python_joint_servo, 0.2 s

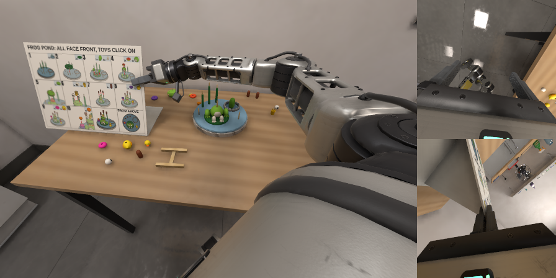R joints 78 51 -84 76 -26 27 -44, 641 -173 169, 60 77 -23, -61 62 50, 3. L joints 100 71 -90 116 -83 97 -91, 380 310 133, 0 0 -100, 70 -71 0, 110. Torso joints 331. Base. Head -40 47. Camera 102 -51 404, 53 -44 -73, -64 -77 0
right.servo_j([1.363, 0.883, -1.468, 1.334, -0.451, 0.478, -0.771])
right.gripper.move(0.003)
left.servo_j([1.740, 1.244, -1.568, 2.020, -1.454, 1.692, -1.580])
left.gripper.move(0.110)
torso.move(0.331)
base.move(0.000, 0.000, 0.000)
head.move(-0.690, 0.812)

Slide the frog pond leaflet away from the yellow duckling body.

right.servo_j([1.373, 0.793, -1.469, 1.244, -0.462, 0.474, -0.768])
right.gripper.move(0.000)
left.servo_j([1.739, 1.243, -1.568, 2.019, -1.454, 1.691, -1.581])
